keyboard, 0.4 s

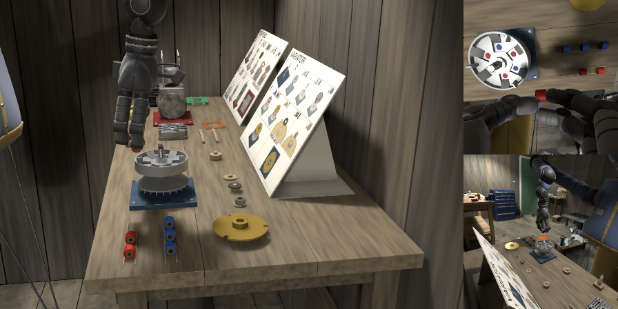R -192 307 922, -15 99 -2, -1 -3 -100, 4, tips 0 -16 159, 15 16 161, -15 6 159. Base. Camera 456, 0 34 94, 100 0 0

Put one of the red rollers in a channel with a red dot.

> d4 f18 w66 k1 e1 j8 x4 B 0 0 -0.1
